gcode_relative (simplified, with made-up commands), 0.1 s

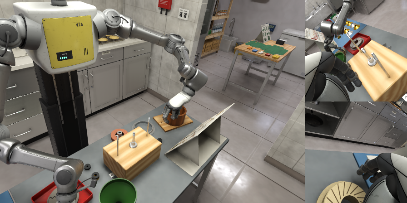R 611 -325 57, 1 1 -100, 71 -70 0, 104, tips 8 -16 130, 25 118 132, 6 119 133, -11 119 129. L 560 257 265, 0 0 -100, 17 99 0, 46, tips 13 -20 134, 25 -81 136, 7 -82 135, -11 -43 71. Base. Camera 972 -403 865, -53 64 -56, 72 68 10

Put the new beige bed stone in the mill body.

T1 G91 G1 X-0.5 Y0.0 Z-5.2 A0.0 B0.0 C0.0 S103.1
T2 G91 G1 X0.0 Y0.0 Z0.0 A0.0 B0.0 C0.0 S45.9
